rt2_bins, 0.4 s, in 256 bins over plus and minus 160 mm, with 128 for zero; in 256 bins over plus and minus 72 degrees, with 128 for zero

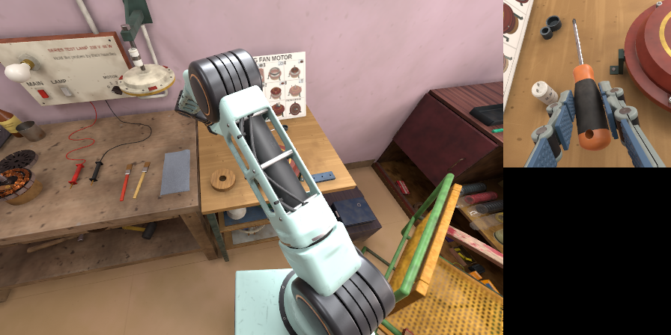R 626 134 101, 29 -63 -72, -91 -42 0, 32. Base. Camera -4 132 670, 62 -2 -78, -4 -100 0

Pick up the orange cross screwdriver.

0 82 162 135 128 128 155 222 128 128 128
